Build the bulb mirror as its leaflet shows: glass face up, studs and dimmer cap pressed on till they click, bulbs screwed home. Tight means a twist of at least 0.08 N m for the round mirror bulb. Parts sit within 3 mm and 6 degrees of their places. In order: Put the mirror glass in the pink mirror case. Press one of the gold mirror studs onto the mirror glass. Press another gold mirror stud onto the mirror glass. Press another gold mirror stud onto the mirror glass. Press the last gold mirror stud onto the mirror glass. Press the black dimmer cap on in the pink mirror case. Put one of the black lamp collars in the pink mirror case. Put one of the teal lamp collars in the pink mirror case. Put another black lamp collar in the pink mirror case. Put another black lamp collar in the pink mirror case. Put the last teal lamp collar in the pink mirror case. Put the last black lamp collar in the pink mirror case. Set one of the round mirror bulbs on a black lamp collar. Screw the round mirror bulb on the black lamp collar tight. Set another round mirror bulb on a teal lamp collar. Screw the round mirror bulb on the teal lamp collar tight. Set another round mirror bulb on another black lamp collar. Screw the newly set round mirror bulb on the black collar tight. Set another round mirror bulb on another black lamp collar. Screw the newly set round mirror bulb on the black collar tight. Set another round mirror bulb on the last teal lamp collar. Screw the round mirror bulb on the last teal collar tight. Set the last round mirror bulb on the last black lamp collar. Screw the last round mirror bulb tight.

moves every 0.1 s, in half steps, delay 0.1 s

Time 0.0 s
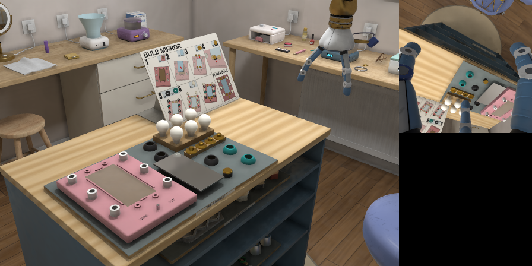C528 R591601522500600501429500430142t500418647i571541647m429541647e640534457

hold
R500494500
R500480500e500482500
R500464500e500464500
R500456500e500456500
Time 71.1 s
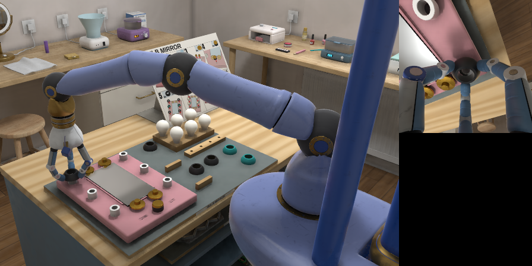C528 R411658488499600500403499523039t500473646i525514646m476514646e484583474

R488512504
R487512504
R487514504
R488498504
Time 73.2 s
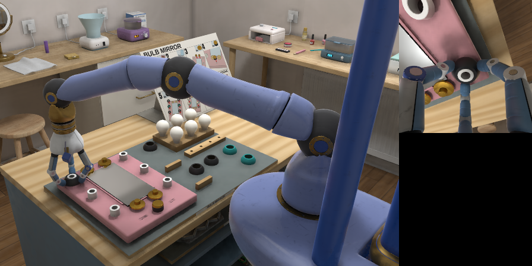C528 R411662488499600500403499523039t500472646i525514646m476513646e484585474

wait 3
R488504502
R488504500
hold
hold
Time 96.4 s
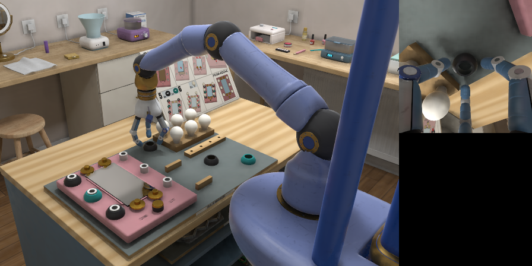C528 R458664550500600500406500534056t500465646i531518646m469518646e509572506

R493502505
R493506505t500502500i498499500m502499500
R493520505t500504500i496498500m504498500
R493534507t500504500
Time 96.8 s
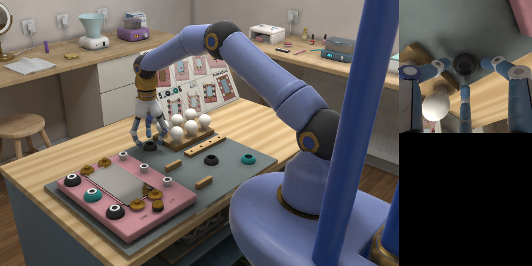C528 R458665550500600500406500534054t500465646i531517646m470517646e509572506

R493532507t500504500i496498500m503498500
R493520507t500504500i496498500m503498500
Rt500504500m503498500
Rt500504500i497498500
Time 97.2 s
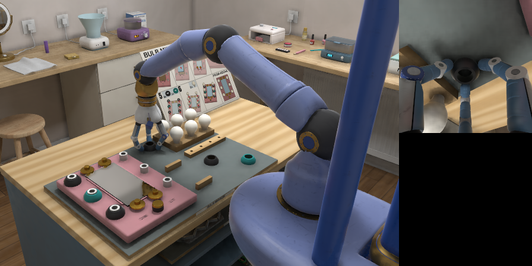C528 R458669550499600500406499534046t500470646i527516646m473515646e508574506

Rt500499500i496498500m499501500
Rt500503499i496498499m504498499
Rt500510496i488493495m513493495
Rt500517494i481489491m521488491
R495502507t500517493i479488490m521488490
R495494505m519488491
R493478505500494498500i481488491
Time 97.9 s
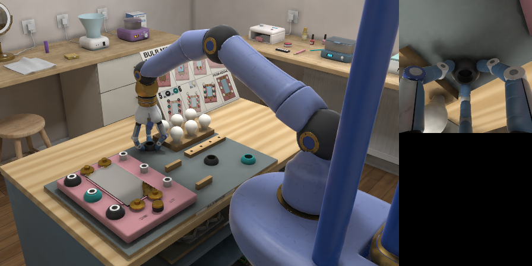C528 R458669550500600500406500534040t500473646i524514645m476514645e509574506

R490462504500486500500
R488456500500476500500
R489456494498468498500
R484460488498466500500
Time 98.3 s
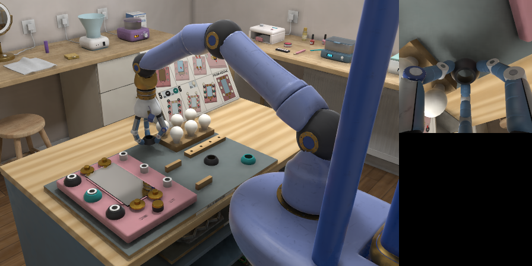C528 R457662549500600500403500524040t500473646i524514645m476514645e510570505

R479466483500468500500
R478474479500468500500
R476482476498466500500
R475488474498466498500
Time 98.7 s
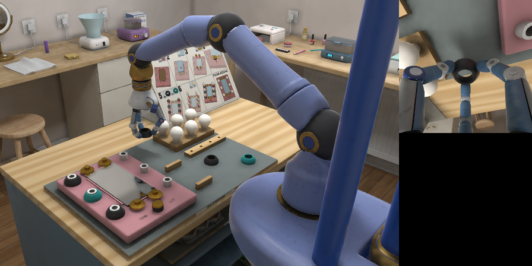C528 R454653543500600500400500496040t500473646i524514645m476514645e511565502

R475492472500466498500
R473496472500468500500
R475498472498468500500
R475500472498466500500
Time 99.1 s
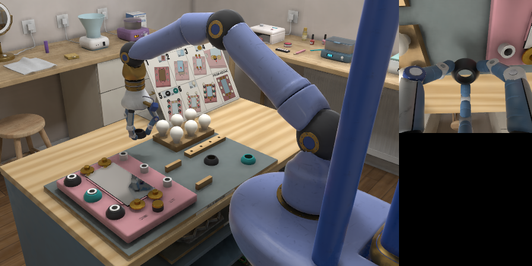C528 R450651537500600500404500474040t500473646i524514645m476514645e510564501

R473502470500466500500m518487491
R472504466500468500500
R470504464498468500500
R470506464498468500500
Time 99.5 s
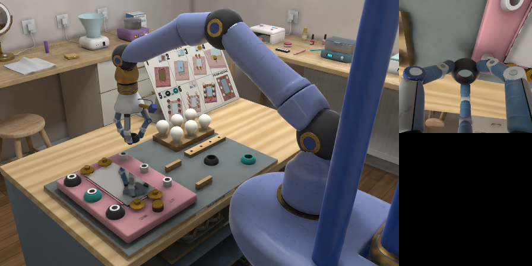C528 R446651529500600500413500450040t500472646i524514645m475514645e509563499

R470512464500470500500
R475518472500478500500
R484520486500486500500
R489514498
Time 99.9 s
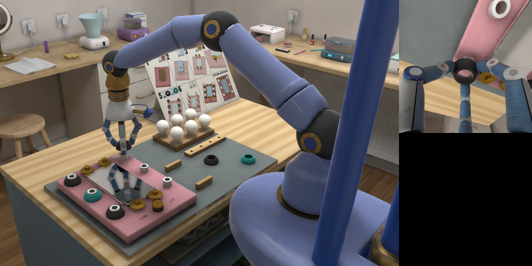C528 R441654520500600500427500432040t500472646i524514645m475514645e506564496

hold
hold
hold
R495504505
R494508503i482487491
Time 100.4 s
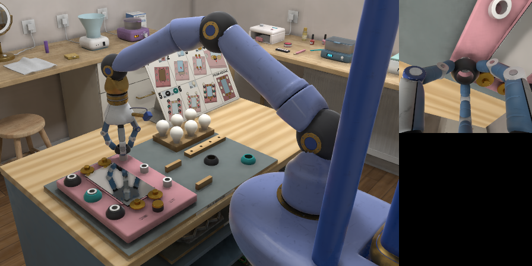C528 R441655520500600500428500431040t500472646i524514645m475514645e506564496

R494510503
R492512503
R492512503
R492512503
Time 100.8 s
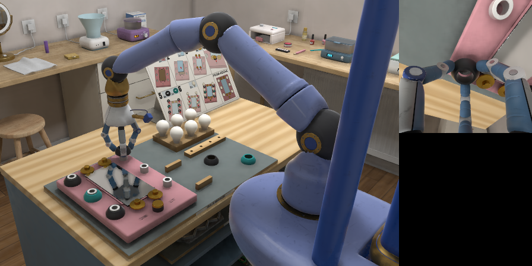C528 R441657520500600500428500431040t500472646i524514645m475514645e505565497

R495512505
R495502505
hold
hold
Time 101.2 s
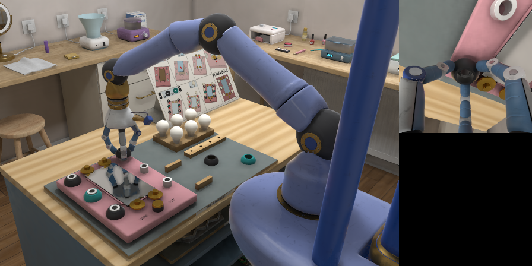C528 R441658520500600500428500431040t500472646i524514645m475514645e505565497

R492502503
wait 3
Ri483487492m518486491
R491502506
hold
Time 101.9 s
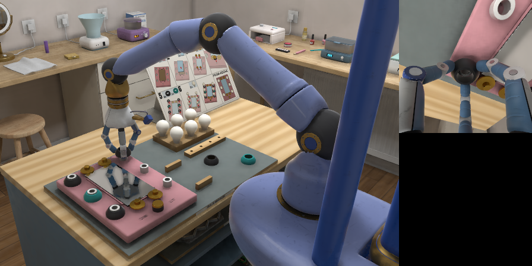C528 R441658520500600500428500431040t500472646i524514645m475514645e505565497

R493504505
R495504505
hold
R495506505
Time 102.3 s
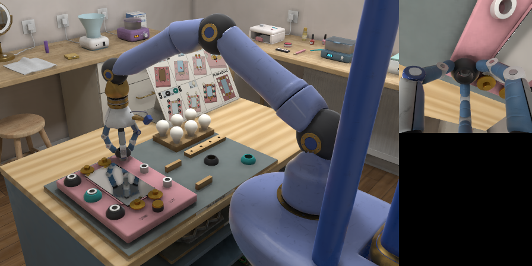C528 R441658520500600500428500431040t500472646i524513645m475513645e505565497

R492510503
R492510503
R492510503
R495512505
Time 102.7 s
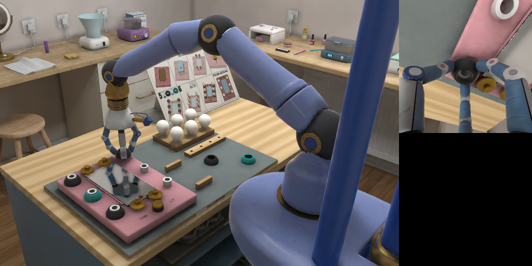C528 R441659520500600500428500431040t500472646i524513645m475513645e505566497

R493512505
R492512503
R492510503
R494508503
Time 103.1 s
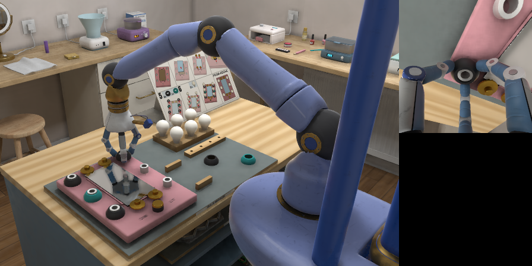C528 R441662520500600500428500431040t500472646i524513645m475513645e504567497

hold
R493502505
hold
Rt500514495i486489493m514489493
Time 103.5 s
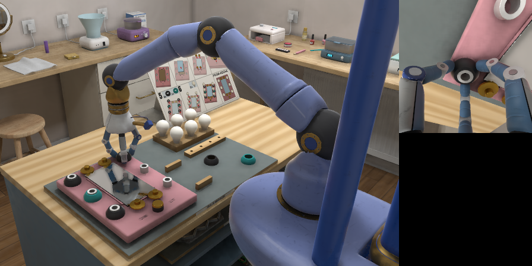C528 R441662520500600500428500431040t500472646i524513645m476513645e504567497

Rt500505498i494496498m505496498
R492504503t500499500i501500500m499500500
Rt500499500i501501500m499501500
Rt500499500i501501500m499501500
R495504505t500498500i502501500m498501500
R495502505t500496500i503502500m496502500
